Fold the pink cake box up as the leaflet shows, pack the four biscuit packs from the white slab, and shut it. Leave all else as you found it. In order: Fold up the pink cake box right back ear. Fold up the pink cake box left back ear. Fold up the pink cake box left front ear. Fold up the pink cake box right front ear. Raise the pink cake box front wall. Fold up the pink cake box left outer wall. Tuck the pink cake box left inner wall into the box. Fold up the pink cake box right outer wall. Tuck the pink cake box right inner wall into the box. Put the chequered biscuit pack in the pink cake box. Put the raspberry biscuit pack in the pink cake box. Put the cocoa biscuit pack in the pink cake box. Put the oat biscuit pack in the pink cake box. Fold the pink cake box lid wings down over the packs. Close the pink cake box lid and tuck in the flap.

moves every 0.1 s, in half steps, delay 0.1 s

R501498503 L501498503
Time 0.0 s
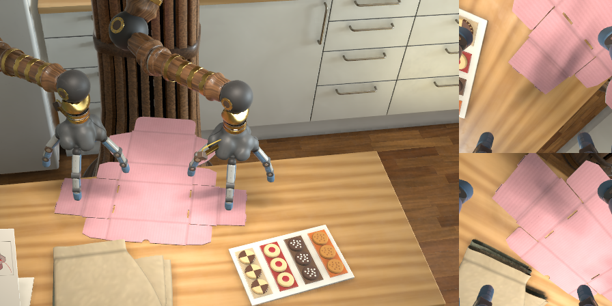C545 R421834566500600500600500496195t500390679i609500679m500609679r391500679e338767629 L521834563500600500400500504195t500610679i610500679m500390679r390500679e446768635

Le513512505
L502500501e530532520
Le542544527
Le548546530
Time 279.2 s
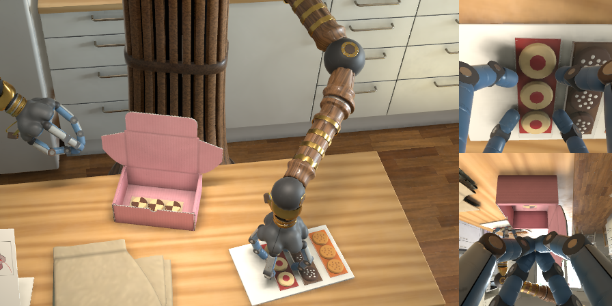C545 R414824576576564493552446566004t500487678i513498679m502510678r489499678e313774673 L556868516502600501542498591071t500547677i543499676m503457676r456503676e593763606

L501492503
L501466503
L501434503e519466499
L497410505499504502500e523452497
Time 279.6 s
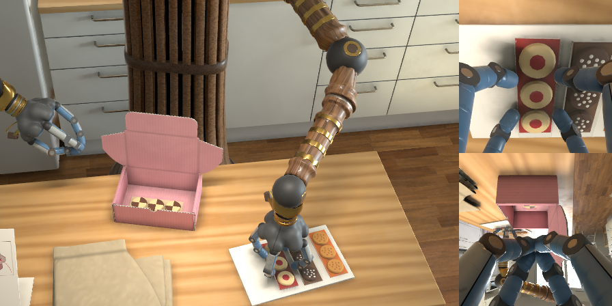C545 R414824575576564493552446566004t500487678i513498679m502510678r489499678e313774673 L556864516501600500543499590068t500546677i542498676m503457676r457504676e597759607

L490406510500510500500e520454498
L478432518500522500500e511468497
L471464523502532501500e504482498
L465484526502536501500e497492494
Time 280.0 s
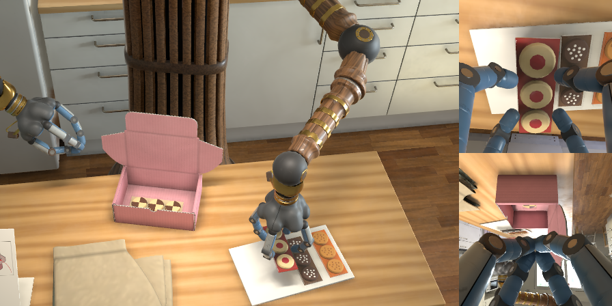C545 R414824576576564493552446566004t500487678i513498679m502510678r489499678e313774673 L553847519501600499553500585068t500546677i541498676m503458676r457504676e602751608

L465494526502536501500e496496495
L465496526500536500500e496496495
L465498529500536500500e496498495
L465498529502536501500e494498494
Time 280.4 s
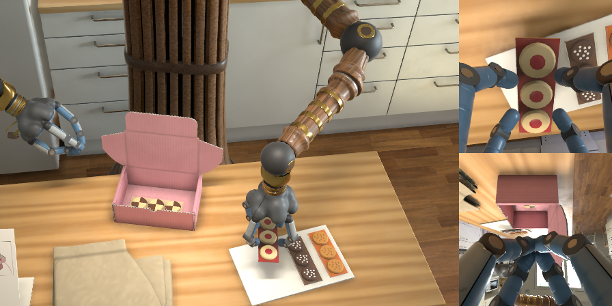C545 R414824575576564493552446566004t500487678i513498679m502510678r489499678e313774673 L545846524501600499575500567068t500546677i541498676m503458676r457504676e602750608

L466496527502534501500
L465498526500534500500
L465500526500536500500
L465498526502536501500
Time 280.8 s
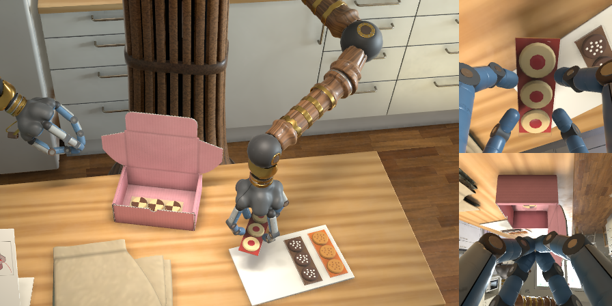C545 R414824575576564493552446566004t500487678i513498679m502510678r489499678e313774673 L537846530501600499590499544068t500546677i541498676m503458676r457504676e602749607

L466496527502536501500
L466498527500536500500e490492490
L466498527500534500500e490492490
L464498528502534501500e488496489
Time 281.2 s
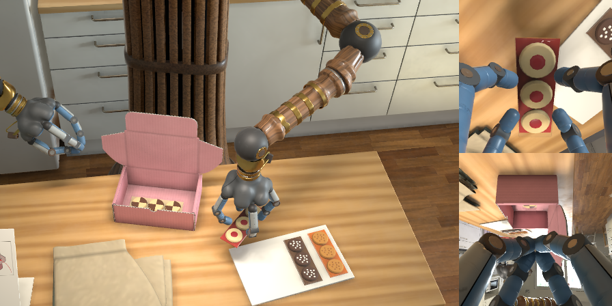C545 R414824575576564493552446566004t500487678i513498679m502510678r489499678e313774673 L529846535501600499598499518068t500546677i541498676m503458676r457504676e600748606

L464498528501536503500e488498489
L462498527499536502500
L458498529500536500500
L453498530500536500500
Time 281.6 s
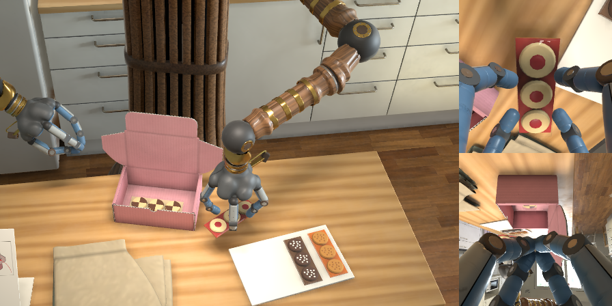C545 R414824575576564493552446566004t500487678i513498679m502510678r489499678e313774673 L520846541500600499600500490068t500546677i541498676m503458676r457504676e598747604

L444498533500536500500
L428500537500536500500e463498472
L415500539500534500500e453498466
Rt500501498i495500498 L410498541500534500500e446500465
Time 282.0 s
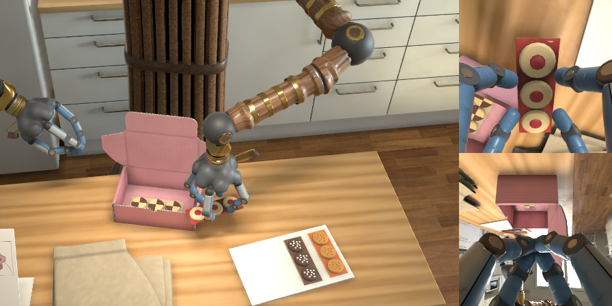C545 R414824575576564493552446566004t500487678i513498679m502510678r489499678e313774673 L506846548500600499593499463068t500546677i541498676m503458676r457504676e591746599

L411500543502536501500e443506467
L410500545502536501500e438508467
Rt500502499 L408500544499536502500e436506468
L409502542499536502500e431504467
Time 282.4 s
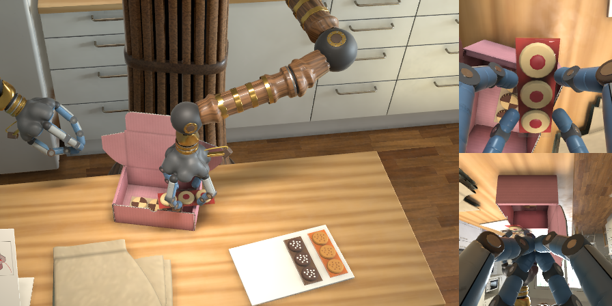C545 R414824575576564493552446566005t500486677i512498679m502510678r489499678e313774673 L486846557500600500579500439068t500546677i541498676m503458676r457504676e578747591

L416506542499534502500
L443518532500522500500
R503498502 L472528521500512500500
L493520512
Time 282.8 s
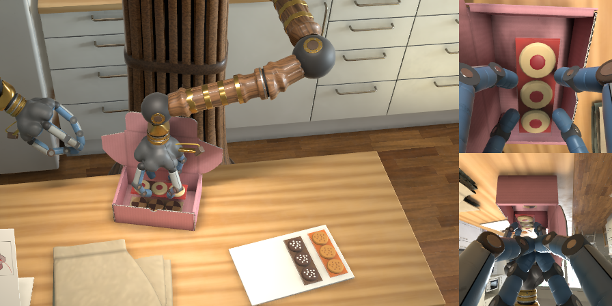C545 R414824575576564493552446566004t500486678i512498679m502510678r489499678e313774673 L470850564501600499565499424068t500546677i541498676m503458676r457504676e567749587

L501506505
hold
hold
Rt500503499
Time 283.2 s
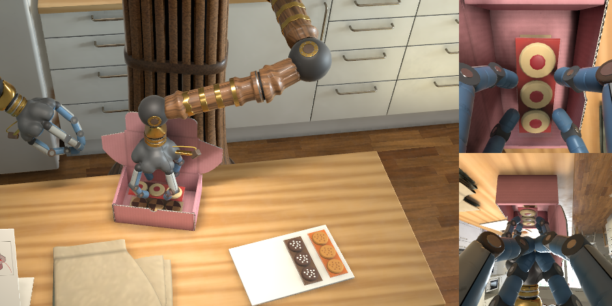C545 R414824575576564493552446566004t500486678i512498679m502510678r489499678e313774673 L470851565500600499564500423068t500546677i541498676m503458676r457504676e567750588

hold
hold
hold
hold
hold
